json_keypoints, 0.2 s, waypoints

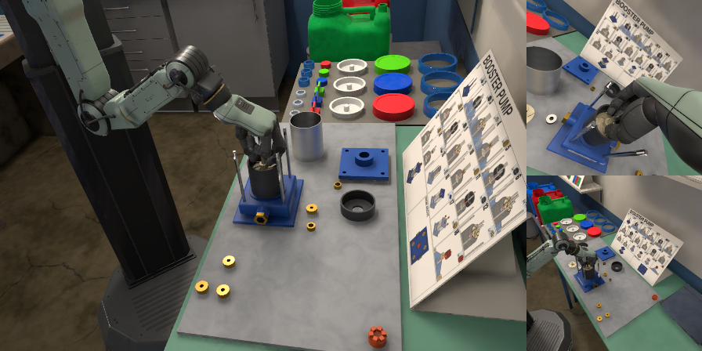R 419 282 958, 0 0 -100, 70 71 0, 20, tips 19 36 149, 31 75 150, 9 77 150, -13 50 74. Base. Camera 1186 -53 1548, -73 31 -61, 48 87 -13
{"arm": {"points": [418.9, 281.2, 1077.5, 404.5, 267.3, 957.5, 432.9, 296.2, 957.6], "thumb": [18.8, 36.5, 148.8], "index": [30.7, 75.4, 150.2], "middle": [8.6, 76.7, 149.9], "ring": [-13.3, 49.9, 73.5]}, "base": [0.0, 0.0, 0.000]}

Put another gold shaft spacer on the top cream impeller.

{"arm": {"points": [419.0, 281.4, 1106.5, 404.6, 267.4, 986.5, 432.8, 296.1, 986.5], "thumb": [18.9, 36.3, 148.8], "index": [30.7, 75.5, 150.2], "middle": [8.6, 75.3, 149.9], "ring": [-13.3, 48.9, 77.5]}, "base": [0.1, 0.0, 0.000]}
